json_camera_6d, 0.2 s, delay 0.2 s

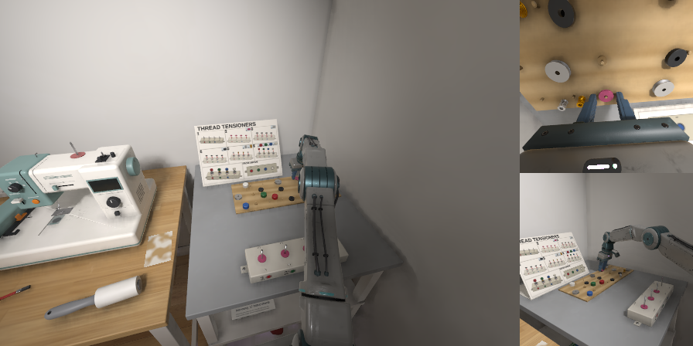R 195 18 1030, -7 65 76, -97 12 -19, 36. Base. Camera 633, 0 -82 -57
{"arm": {"position": [0.195, 0.018, 1.030], "rotation": [0.215, 0.753, -0.622, -0.974, 0.118, -0.194], "gripper": 0.036}, "base": [0.000, 0.000, 0.000]}

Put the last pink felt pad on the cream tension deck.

{"arm": {"position": [0.196, 0.018, 1.031], "rotation": [0.215, 0.753, -0.621, -0.974, 0.119, -0.194], "gripper": 0.000}, "base": [0.000, 0.000, 0.000]}
